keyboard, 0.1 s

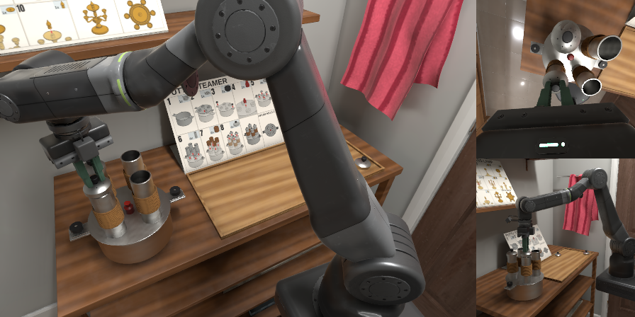R -310 423 458, 0 100 0, 68 0 73, 16. Base. Camera 703, 0 63 78, 100 1 0

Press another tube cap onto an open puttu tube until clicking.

> f4 x10
